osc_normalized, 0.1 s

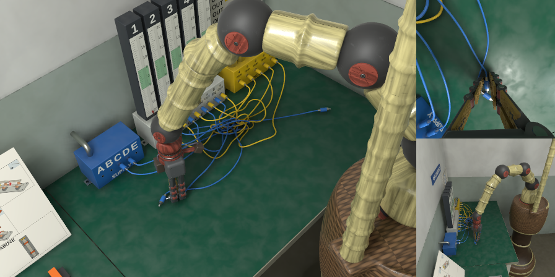R 460 439 21, 1 3 -100, -100 -3 -1, 21. Base. Camera -396 584 1186, 64 -20 -74, -36 -93 -6

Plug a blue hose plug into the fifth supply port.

[0.000, 0.000, 0.000, 0.000, 0.000, 0.000, 1.00, 0.000, 0.000, 0.000]
